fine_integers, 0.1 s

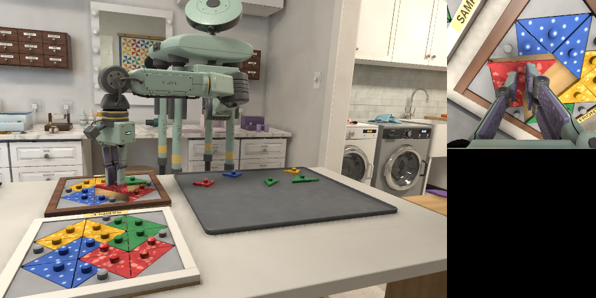R 600 -476 64, 0 0 -100, -83 -56 0, 13. Base. Camera 1373 -589 293, -86 47 -19, 47 88 4
59978,-47562,6376,-27725,14709,22,1254,0,0,0

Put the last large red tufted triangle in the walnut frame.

59903,-47653,6251,-27933,14306,22,0,6,5,0
